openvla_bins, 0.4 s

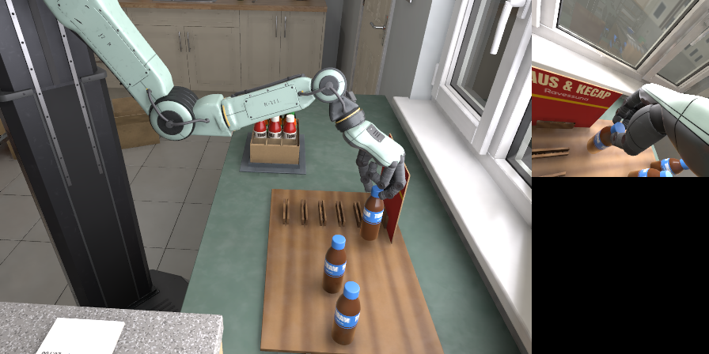R 256 24 877, 4 85 53, 84 26 -48, 16, tips 20 38 148, 31 73 150, 7 73 150, -14 51 68. Base. Camera 1467, 1 -83 -55

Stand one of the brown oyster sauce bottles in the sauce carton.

85 83 172 129 114 119 3 128 128 128 128 128 128 128 128 128 128 128 128 128 128 128
